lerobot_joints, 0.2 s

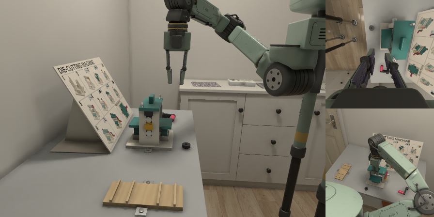R joints 60 115 -65 118 -56 98 148, 582 52 1000, 0 0 -100, 99 14 0, 26. Torso joints 591. Base. Camera 452 811 1118, 21 -94 -28, -97 -23 2
{"j1.pos": 60.2, "j2.pos": 115.1, "j3.pos": -64.5, "j4.pos": 118.3, "j5.pos": -55.9, "j6.pos": 97.9, "j7.pos": 148.2, "grip.pos": 22, "t1.pos": 590.7, "forward.pos": 0.0, "left.pos": 0.0, "turn_left.pos": 0.0}

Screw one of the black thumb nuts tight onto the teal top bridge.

{"j1.pos": 61.4, "j2.pos": 112.5, "j3.pos": -65.4, "j4.pos": 118.1, "j5.pos": -58.5, "j6.pos": 98.9, "j7.pos": 141.1, "grip.pos": 43, "t1.pos": 590.7, "forward.pos": 0.0, "left.pos": 0.0, "turn_left.pos": 0.0}
